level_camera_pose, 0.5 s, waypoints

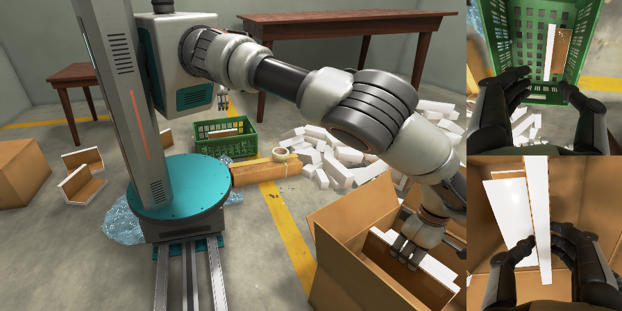R 452 596 398, -1 100 -1, -86 -1 -51, 19, tips 0 -20 145, 23 17 146, 0 16 146, -23 16 147. L -90 576 1482, -1 100 -1, -20 1 98, 45, tips 0 32 144, 23 -31 146, 0 -31 146, -23 -31 147. Base. Camera 888, -2 54 84, 100 3 0
R613649349499600499414499449019t500500500i500500500m500500500r500500500 L478644621499600499480501598045t500500500i500500500m500500500r500500500 B500500500

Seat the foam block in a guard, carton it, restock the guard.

R613678350501600500414500449005t500523489i500489495m500489495r500485494 Lr500500499
